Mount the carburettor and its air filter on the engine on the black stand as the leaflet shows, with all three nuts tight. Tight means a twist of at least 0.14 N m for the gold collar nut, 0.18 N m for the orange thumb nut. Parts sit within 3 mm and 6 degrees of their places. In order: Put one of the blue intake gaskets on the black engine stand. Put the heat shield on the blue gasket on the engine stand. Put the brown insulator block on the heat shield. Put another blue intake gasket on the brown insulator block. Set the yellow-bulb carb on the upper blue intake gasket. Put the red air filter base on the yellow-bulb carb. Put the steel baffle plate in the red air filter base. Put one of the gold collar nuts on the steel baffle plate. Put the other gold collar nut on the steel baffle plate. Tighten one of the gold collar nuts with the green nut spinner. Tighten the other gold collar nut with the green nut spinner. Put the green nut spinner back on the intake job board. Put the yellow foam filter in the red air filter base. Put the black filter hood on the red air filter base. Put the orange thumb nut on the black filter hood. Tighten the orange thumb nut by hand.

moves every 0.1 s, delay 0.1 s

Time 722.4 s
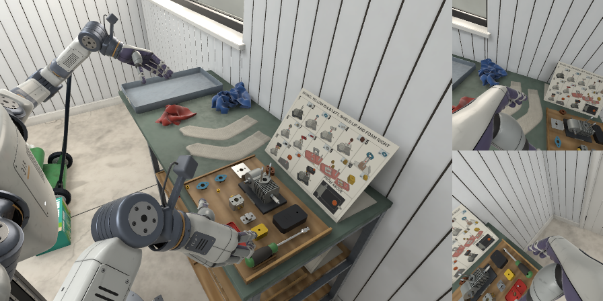C539 R500609331519561577582534454096t515488623i521606624m504606625r487607622l472604602e447586228 L441593467558564450443489419096t515512623i521394624m504394625r487393622l472396602e331609481

hold
R500497500 L500497500
R500491500e500491500 L500491500e500491500
R500482500e500482500 L500482500e500482500
R500475500e500476500 L500474500e501476500
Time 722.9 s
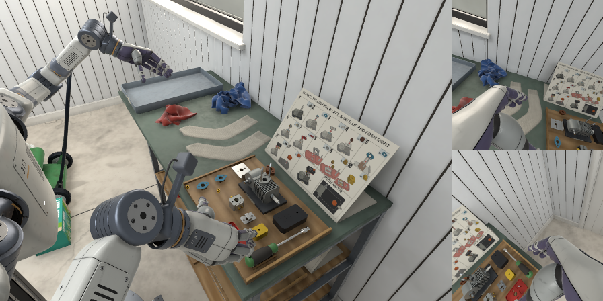C539 R500607332518561577582534454096t515488623i521606624m504606625r487607622l472604602e448585228 L441592467558564450443489419096t515512623i521394624m504394625r487393622l472396602e331608481

R499471500e502477501 L499471500e504475501
R500474500e501479501 L500474500e502477501
R501479500e500480500 L501479500e501480500
R501481500e499479500 L501481500e500480500
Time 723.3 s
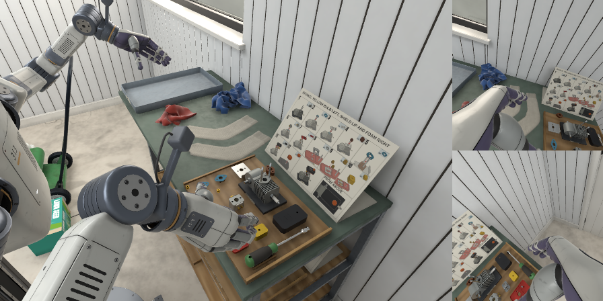C539 R500597331519561577582534454096t515488623i521606624m504606625r487607622l472604602e448576228 L441581467558564450443490419096t515512623i521394624m504394625r487393622l472396602e332598482

R500480500e500480500 L500481500e499481500
R499485500e499480499 L499485500e496481499
Re498485499 Le495487498
L500498500
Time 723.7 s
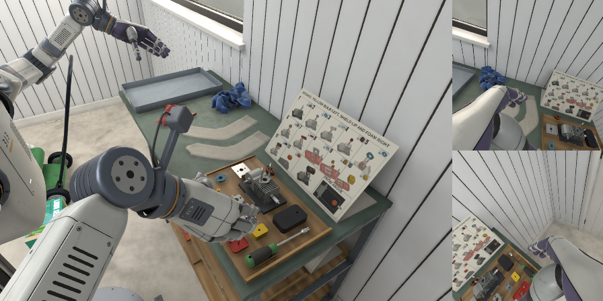C539 R500589332518561577582534454096t515488623i521606624m504606625r487607622l472604602e448569228 L441574467558564450443489419096t515512623i521394624m504394625r487393622l472396602e332591482

hold
R501500500
hold
hold
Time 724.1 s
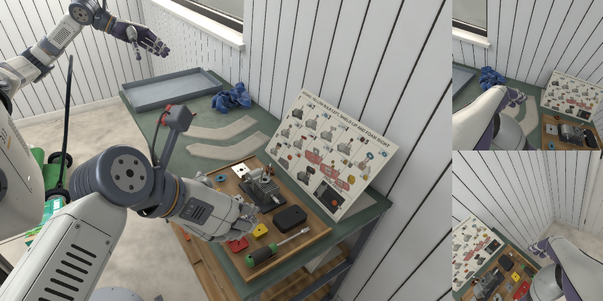C539 R500589332519561577582534454096t515488623i521606624m504606625r487607622l472604602e447567228 L441574467558564450443490419096t515512623i521394624m504394625r487393622l472396602e331589481

Rm500498500
Ri498500500m500481499r500489501l500498501
Ri496500500m500456485r500458494l502476507
Ri495500500m502446462r502437467l506446496
Rm502460457r503451448l507440468
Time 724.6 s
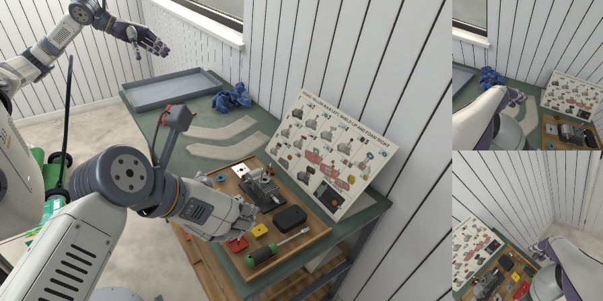C539 R500589332519561577582534454091t515488623i519605624m504582622r487588622l472597606e447567228 L441574467558564450443490419096t515512623i521394624m504394625r487393622l472396602e331589481

Ri498500500m502484470l505463455
Rl501490466
Rm500499494l500500486
Rt500501500i500499500m500500496r500501495l500501494
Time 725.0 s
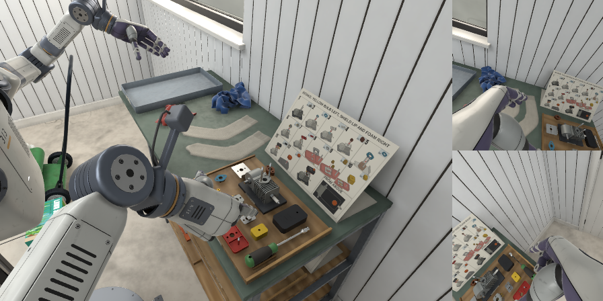C539 R500589332519561577582534454072t515488623i515605624m506544579r490540571l479538566e447567228 L441574467558564450443490419096t515512623i521394624m504394625r487393622l472396602e331589481

R502500504503500502500t500512501i500489501m500500497
R504500510507500504500t500515501i500487501
R508501520515500508500t500513498i500485494r500500499
R512503529523500512500t500511493i500486487
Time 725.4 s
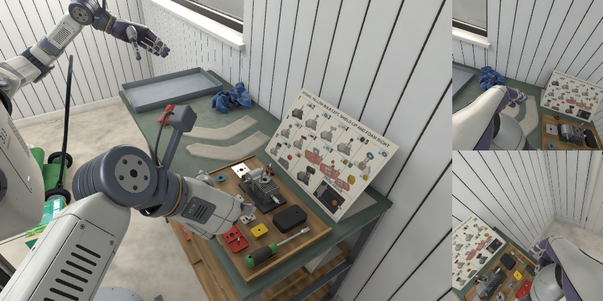C539 R501589333517558579581537455056t515498624i515595625m506544575r490541566l479539560e448567229 L441574467558564450443490419096t515512623i521394624m504394625r487393622l472396602e331589481

R517503537532501518500t501512484i501488484
R520502543540503523500t501510485i500497492
R523500543545504527500t499504491i500498495
R523500540547505528500t499502499i500498499
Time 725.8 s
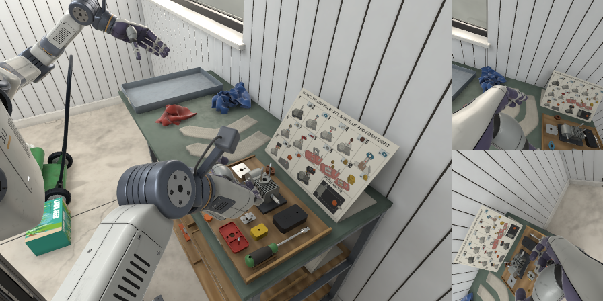C539 R506589348509525596569569475032t517514610i516579610m506544574r490540566l479539560e455572232 L441574467558564450443490419096t515512623i521394624m504394625r487393622l472396602e331589481

R523500534548505530500t500507500i501491497m500500497r500500498l500501498
R521500528548505530500t500504499i500497500m500500499r500500499l500500499
R518500519543505527500t501499498i500502499m500500501r500500501l501500500
R514500510535505522500t500497499i499504500r500500501
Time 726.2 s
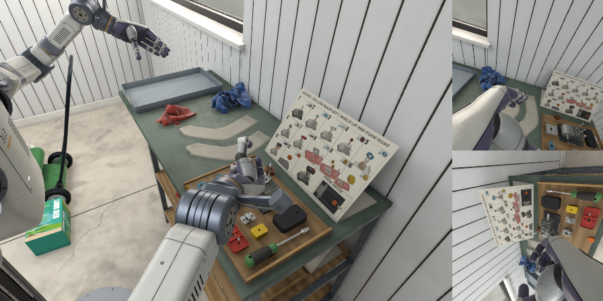C539 R516586362517468593536590524024t516520608i517573607m506544573r490540565l478539558e462582238 L441574467558564450443490419096t515512623i521394624m504394625r487393622l472396602e331589481

R510500506528504517500m500500501l500500501e503532509
R508500505525503515500i500501500e498548513
R509502503530504518500e489570519
R512504498538505523500e478587529
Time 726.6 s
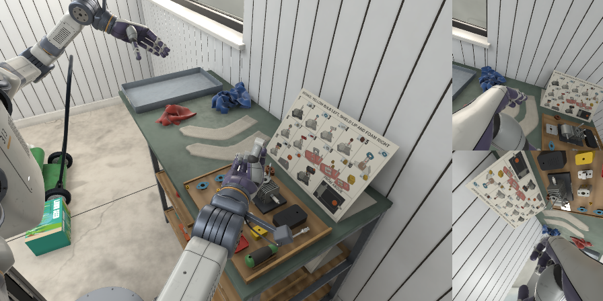C539 R521585364533439572516579559029t516517607i516577607m506544574r490540566l479539560e463595242 L441574467558564450443490419096t515512623i521394624m504394625r487393622l472396602e331589481

R514507491545507526500e468594539
R514509484548508526500e463582543
R513512479550509526500e462569546
R511516474551509525500e461557548
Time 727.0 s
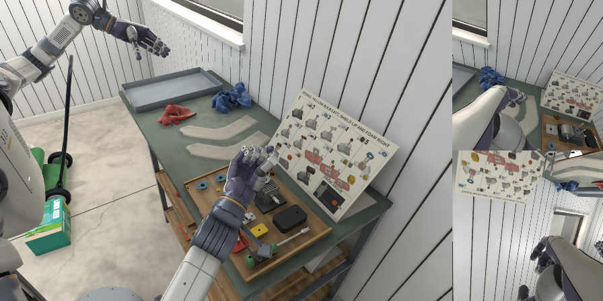C539 R527587360561426529502538593029t516517607i516578607m506544574r490540566l478539560e453627256 L441574467558564450443489419096t515512623i521394624m504394625r487393622l472396602e331589481

R508519471551510524500e461549549
R506523468552512522500
R503525466551513520500
R500529464551514518500
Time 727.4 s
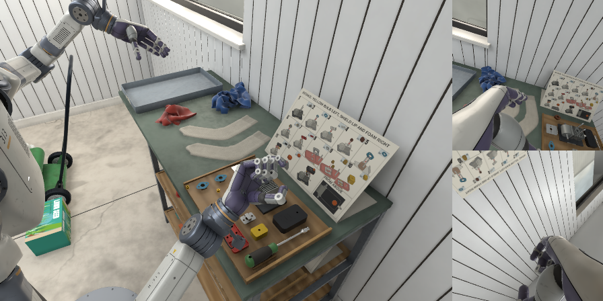C539 R532595346582450473513472595029t516517607i516578607m506544574r490540566l478539560e438647274 L441574467558564450443490419096t515512623i521394624m504394625r487393622l472396602e331589481

R496530463551516516500e468521554
R493533463551518514500e484511538
R489536464550520513500e502502520
R486539466549522511500e511498512
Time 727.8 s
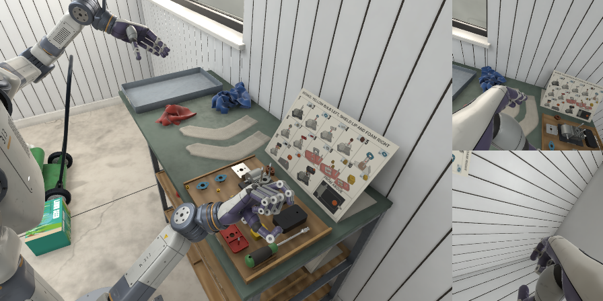C539 R530610330579502438542425551029t516517607i516578607m506544574r490540566l478539560e426656293 L441574467558564450443490419096t515512623i521394624m504394625r487393622l472396602e331589481

R482542468548525510500e515497510
R477543472546527509500e514497511
R472542477544528509500e509499515
R469541483541529509500e496503529
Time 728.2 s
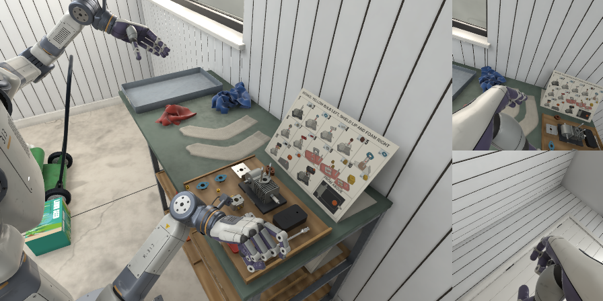C539 R522629316554554435558421482029t516517607i516578607m506544574r490540566l478539560e430655296 L441574467558564450443490419096t515512623i521394624m504394625r487393622l472396602e331589481

R468537488536528508500e488504537
R470532494529526507500
R476524498521521506500
R483515500514515504500
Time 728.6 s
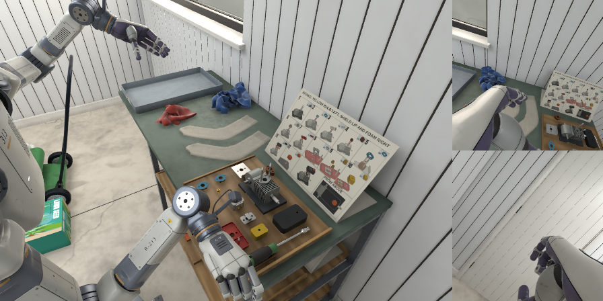C539 R509646311525586456548449428029t516517607i516578607m506544574r490540566l478539560e425656307 L441574467558564450443490419096t515512623i521394624m504394625r487393622l472396602e331589481

R490509500509509503500
hold
hold
hold
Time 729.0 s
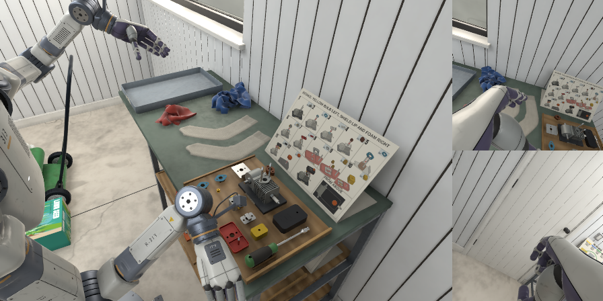C539 R503651312515593466538463416029t516517607i516578607m506544574r490540566l478539560e423656313 L441574467558564450443490419096t515512623i521394624m504394625r487393622l472396602e331589481

R500499501
hold
B500500505
B499500515
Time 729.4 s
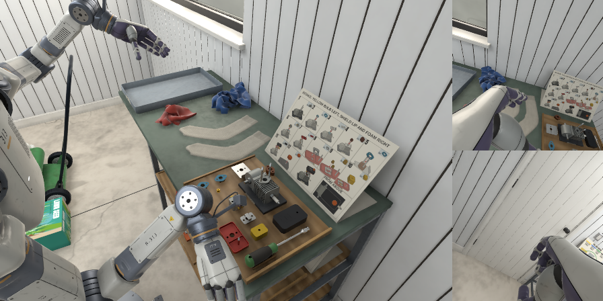C539 R503650312515593466538462416029t516517607i516578607m506544574r490540566l478539560e423656314 L441574467558564450443489419096t515512623i521394624m504394625r487393622l472396602e331589481

B499500527
B498500538
B498500549
B497500558
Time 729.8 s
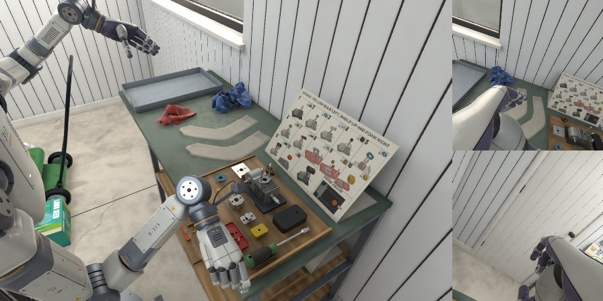C539 R505650324518593467545462419029t516517607i516578607m506544574r490540566l478539560e425656318 L430574473562564455450490414096t515512623i521394624m504394625r487393622l472396602e321589479

B497500567
B496501574
B496501579
B496501581
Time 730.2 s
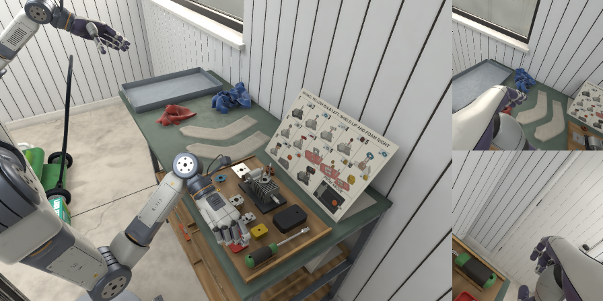C539 R505651351524593471560462430029t516517607i516578607m506544574r490540566l478539560e427656329 L402574482570564469467490406096t515512623i521394624m504394625r487393622l472396602e296589468

R500500499 B497501583
B497501583
B497501581
B497502576
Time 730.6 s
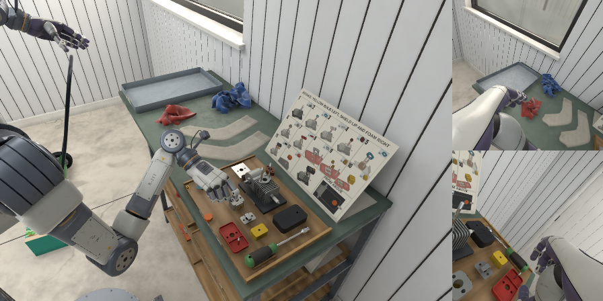C539 R499650379530593477573462444029t516517607i516578607m506544574r490540566l478539560e427656343 L371574487575564484488490401096t515512623i521394624m504394625r487393622l472396602e267589448

B498502571
B498501565
B498501556
B499501545
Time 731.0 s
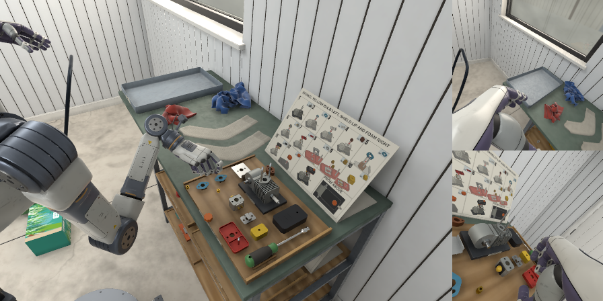C539 R487650406534593483583462460029t516517607i516578607m506544574r490540566l478539560e424656356 L339574485577564499508489401096t515512623i521394624m504394625r487393622l472396602e246589426

B499501534
B499500523
B500500511
hold
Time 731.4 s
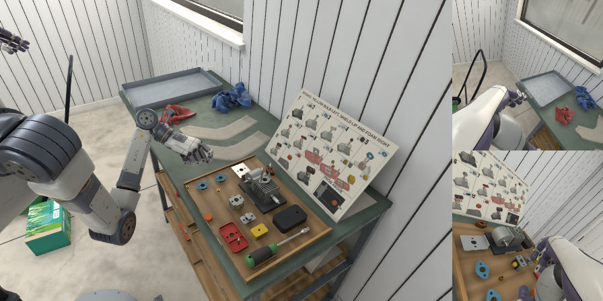C539 R478650419536593487587462469029t516517607i516578607m506544574r490540566l478539560e422656363 L323574482576564508519489402096t515512623i521394624m504394625r487393622l472396602e237589413

hold
hold
hold
hold
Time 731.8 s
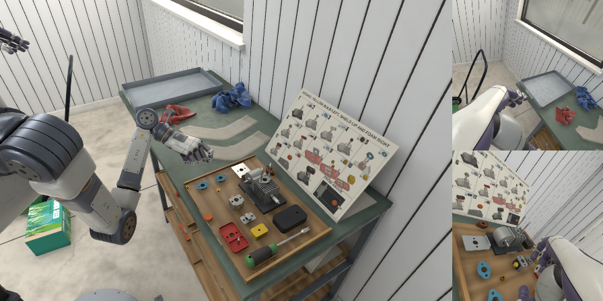C539 R479651420535593487587462469029t516517607i516578607m506544574r490540566l478539560e422656363 L324574482576564508519489402096t515512623i521394624m504394625r487393622l472396602e237589412

R499511499503503506500
R500525498506506512500e498500500
R501539498508509518500e502500499
R503545498509510521500e505500498
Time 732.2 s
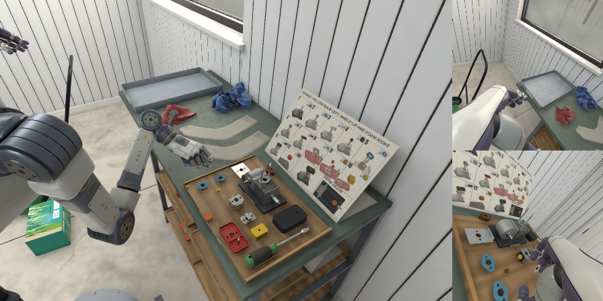C539 R478657419525596491589473463029t516517607i516578607m506544574r490540566l478539560e421656363 L323574482576564508519489402096t515512623i521394624m504394625r487393622l472396602e237589412

R503540499508509519500e504500499
R502529499507507514500e501500500
R501515500504504507500
R500508500502502504500
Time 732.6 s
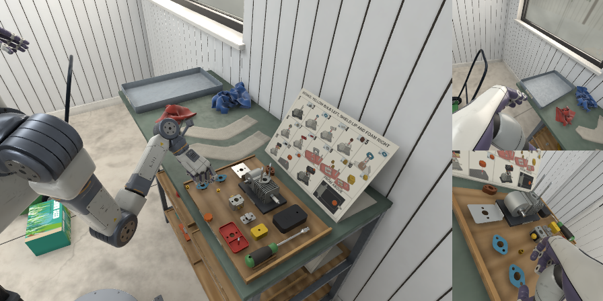C539 R478671419502600499588498452029t516517607i516578607m506544574r490540566l478539560e422656362 L323574482576564508519490402096t515512623i521394624m504394625r487393622l472396602e237589412

R500503500
hold
hold
R501508500
R502515500
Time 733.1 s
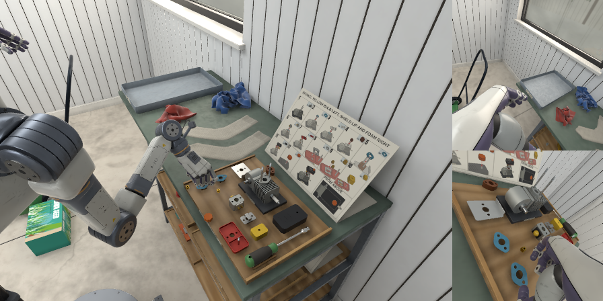C539 R478672419500600500587500451029t516517607i516578607m506544574r490540566l478539560e422656363 L323574482576564508519490402096t515512623i521394624m504394625r487393622l472396602e237589412

R501518500e501501492
R500514500e505501492
R500509500
hold
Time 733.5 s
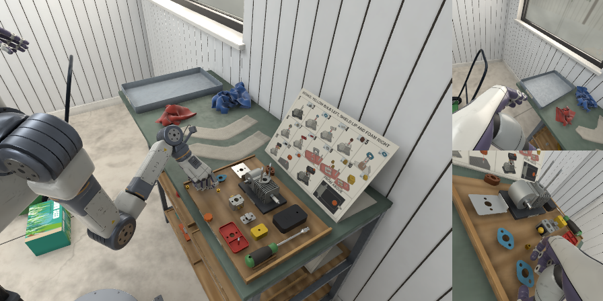C539 R478678419500600500587500451029t516517607i516578607m506544574r490540566l478539560e422657360 L323574482576564508519489402096t515512623i521394624m504394625r487393622l472396602e237589412

hold
Rt501506499i501494500
Ri501489500
Rt501505500i501495500
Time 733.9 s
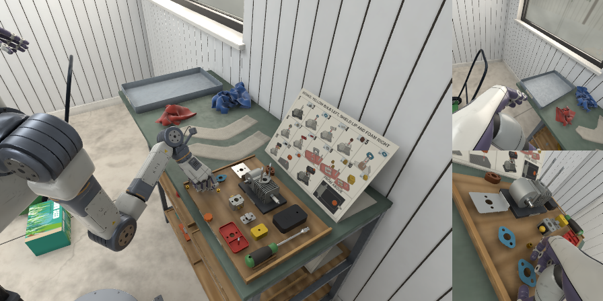C539 R478679419500600500587500451029t516517607i516577607m506544574r490540566l478539560e422657360 L323574482576564508519489402096t515512623i521394624m504394625r487393622l472396602e237589412

Ri500495500
hold
Rt500497500i500499500
Rt499499499i500499499m500500499r500500499l501500499
Rt500501499i501498499m500500497r500500497l501500498
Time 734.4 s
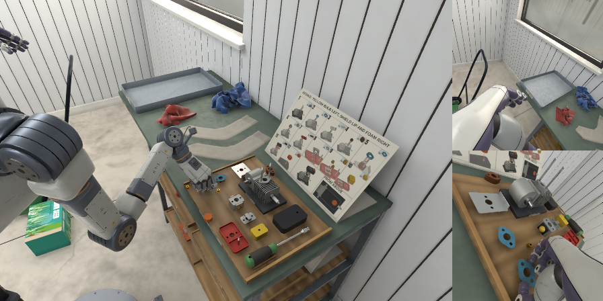C539 R478679419500600500587500451019t517522607i517569608m506544574r490540566l478539560e422657360 L323574482576564508519490402096t515512623i521394624m504394625r487393622l472396602e237589412

Rt500504499i501495499l501500497
Rm500500497r500500497
Rm500500497r500500497l500500498
Rm500500497l500501498
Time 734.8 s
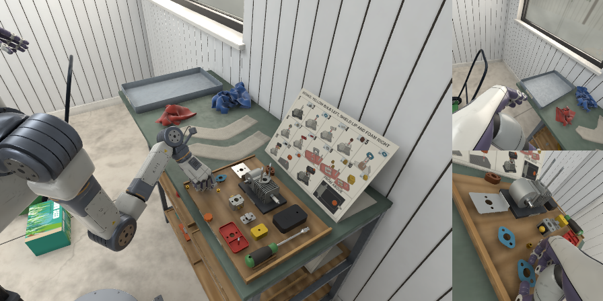C539 R478679419500600500587500451018t517523606i518567607m506544572r490540563l479539557e422657360 L323574482576564508519490402096t515512623i521394624m504394625r487393622l472396602e237589412

Rm500500497r500501498
Rl500501499
R501497500
R501490500
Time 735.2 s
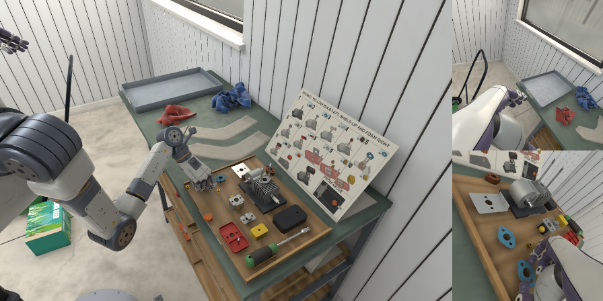C539 R478679419500600500587500451017t517523606i518567607m506544567r490541560l479540555e422657360 L323574482576564508519490402096t515512623i521394624m504394625r487393622l472396602e237589412

R501478500
R500465500e496497517
R505456499e489494528
R514453497e489490535
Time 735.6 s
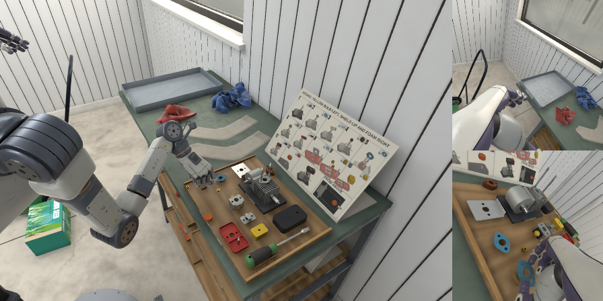C539 R479673419500600500587500451017t517524606i518567608m506544567r490541560l479540555e423656363 L323574482576564508519490402096t515512623i521394624m504394625r487393622l472396602e237589412

R527458495e503489533
R540468493
R549475491
R553477490
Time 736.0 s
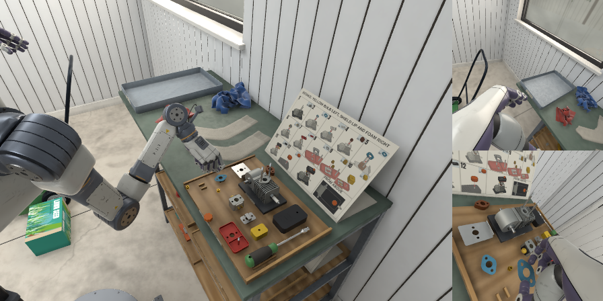C539 R487655417500600500587500451017t517524606i518567608m506544567r490541560l479540555e423653375 L323574482576564508519489402096t515512623i521394624m504394625r487393622l472396602e237589412

R552477490
R550477491
R550477491
R551477490
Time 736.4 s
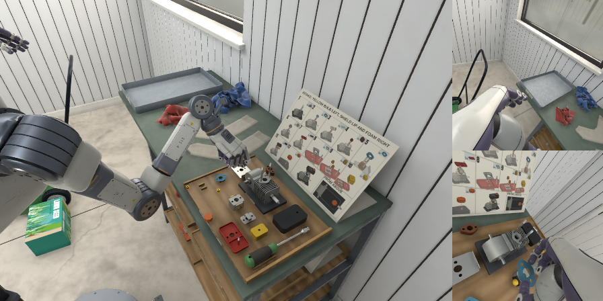C539 R508646414500600500587500451017t517524606i518567608m506544567r490541560l479540555e439648380 L323574482576564508519490402096t515512623i521394624m504394625r487393622l472396602e237589412

R550481490e530481513
R548487491e519480519
R535498494e507486517
R517509497e499496507
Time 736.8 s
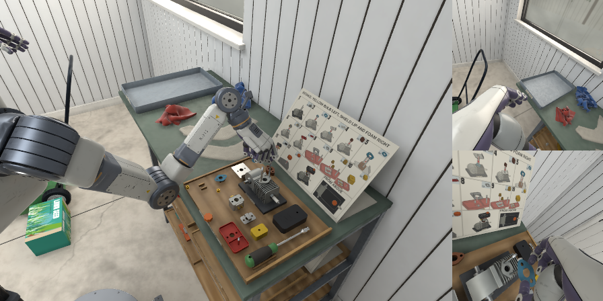C539 R528639410499600500587501451017t517524606i518567608m506544567r490541560l479540555e451640385 L323574482576564508519490402096t515512623i521394624m504394625r487393622l472396602e237589412

R504514500
R499512500
R499506500
hold
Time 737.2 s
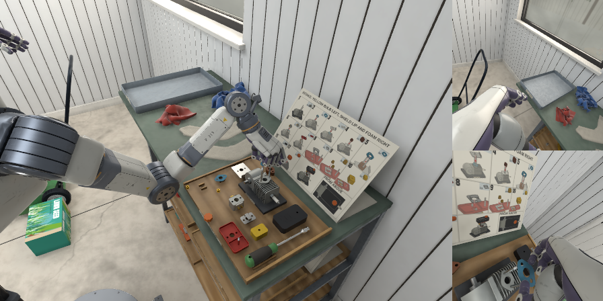C539 R532642409500600500587500451017t517524606i518567608m506544567r490541560l479540555e450640387 L323574482576564508519489402096t515512623i521394624m504394625r487393622l472396602e237589412

hold
R500503502
R500506502499500500500
R500507502
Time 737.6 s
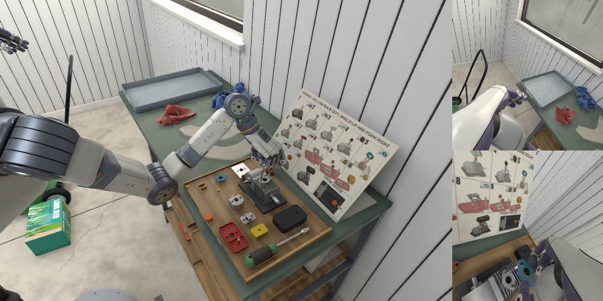C539 R532643409500600500587500451017t517524606i518567608m506544567r490541560l479540555e450640387 L323574482576564508519489402096t515512623i521394624m504394625r487393622l472396602e237589412

R500505501
R500504500
R500504500
hold
